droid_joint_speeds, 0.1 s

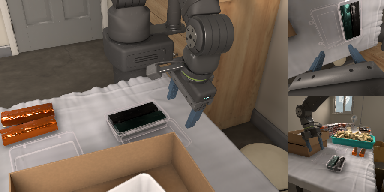R joints -84 43 82 -3 72 82, 86 502 121, 2 -30 -95, 6 -95 30, 78. Camera 411 1029 578, -33 -75 -57, -92 40 0

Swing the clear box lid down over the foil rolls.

[-0.02, 0.02, -0.02, 0.00, 0.00, 0.02, 0.29]
